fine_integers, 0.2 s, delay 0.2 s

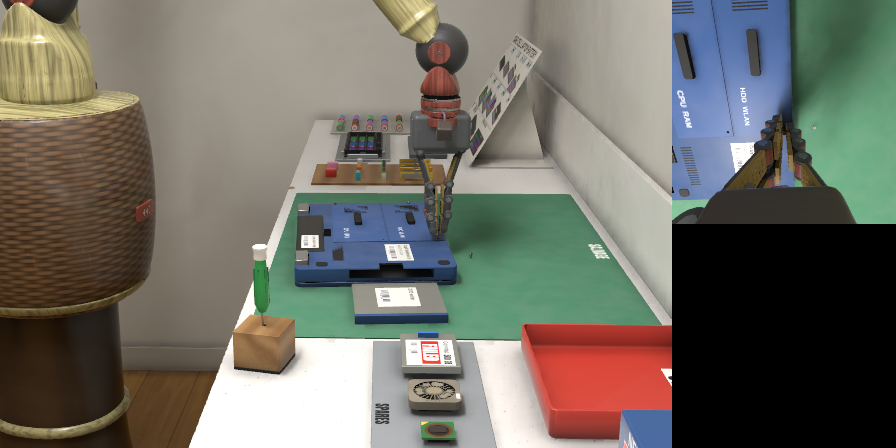R 714 23 60, 0 0 -100, 96 27 0, 4. Base. Camera 939 -1521 511, -24 93 -28, 97 25 -1
71399,2268,6031,19005,24998,-68,396,0,0,0

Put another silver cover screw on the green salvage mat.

71425,2217,6425,19018,25013,-91,0,-2,2,1
